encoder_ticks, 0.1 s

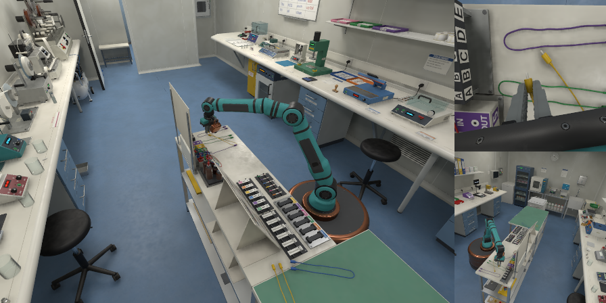R joints 40 25 72 -5 74 -148, 723 -581 73, 6 -15 -99, -95 -32 -1, 11. Camera 1104 882 981, -28 -76 -59, -94 35 -1
2505,2336,2866,1996,2894,364,11

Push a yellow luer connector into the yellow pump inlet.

2507,2367,2802,2050,3015,562,0
